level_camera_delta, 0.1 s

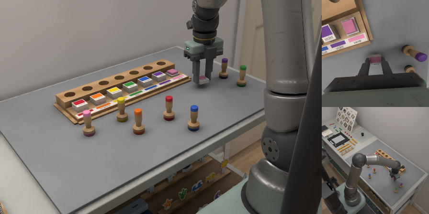R 122 470 968, 0 100 0, 89 0 46, 32. Camera 1371, -1 51 86, 100 1 0

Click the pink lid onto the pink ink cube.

R486473510500494500490
